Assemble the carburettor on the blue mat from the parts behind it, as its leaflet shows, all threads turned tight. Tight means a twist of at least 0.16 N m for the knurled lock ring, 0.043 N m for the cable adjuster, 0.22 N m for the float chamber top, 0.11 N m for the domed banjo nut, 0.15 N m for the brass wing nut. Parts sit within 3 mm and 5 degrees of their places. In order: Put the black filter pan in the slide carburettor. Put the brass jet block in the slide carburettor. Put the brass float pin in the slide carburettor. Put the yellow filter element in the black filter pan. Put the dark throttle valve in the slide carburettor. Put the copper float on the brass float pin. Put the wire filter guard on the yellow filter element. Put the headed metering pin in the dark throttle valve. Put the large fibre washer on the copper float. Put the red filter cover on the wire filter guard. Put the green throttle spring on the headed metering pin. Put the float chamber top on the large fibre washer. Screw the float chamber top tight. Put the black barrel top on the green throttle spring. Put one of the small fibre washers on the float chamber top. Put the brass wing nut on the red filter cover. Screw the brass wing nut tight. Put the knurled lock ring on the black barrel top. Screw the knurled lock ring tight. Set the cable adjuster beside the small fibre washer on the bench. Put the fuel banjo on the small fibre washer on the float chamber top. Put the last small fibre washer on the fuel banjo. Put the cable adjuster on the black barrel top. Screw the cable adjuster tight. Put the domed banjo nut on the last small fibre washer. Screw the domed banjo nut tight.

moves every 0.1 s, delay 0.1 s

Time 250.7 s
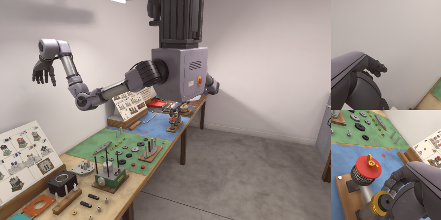C521 R523678674501600500400501492041t514518624i523574625m505574626r489541561l473538556e595596621 L337567525500600500579500439096t515512623i526395624m505394625r484394622l460398603e400583493

R500500500500542501500
R499500500501540501500t502515498r500501497l500501498
R499500500501540500500
R499500500501543500500
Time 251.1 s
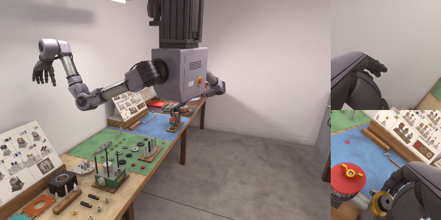C521 R523678674500600499413501550041t514517624i523573625m505573626r488541558l473538554e600601611 L337567525500600500579500439096t515512623i526395624m505394625r484394622l460398603e400584493

R499500501501546500500r500501498l500501498
R500500501501550500500
R500500501501554499500
R499500501500556499500
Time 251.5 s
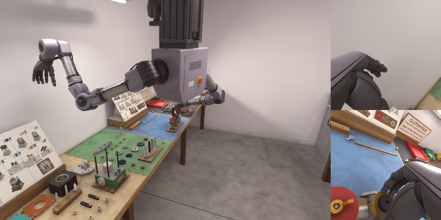C521 R523678674499600500465500594041t514517624i523573625m505573626r488542556l472539552e590616597 L337567525500600500579500439096t515512623i526395624m505394625r484394622l460398603e400584493

R499500501500556499500
R500500501500555499500
R500500500500556499500
R499500500500555499500t504516497r500501500l500501499
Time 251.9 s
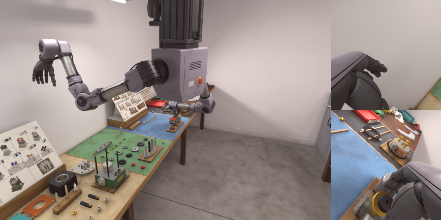C521 R523678675499600500544501590041t514517625i523573625m505573626r488542556l472539551e567627593 L337567525500600500579500439096t515512623i526395624m505394625r484394622l460398603e400584493

R499500501500555499500
R499500501499555499500
R499500500499550499500
R499499500499530499500
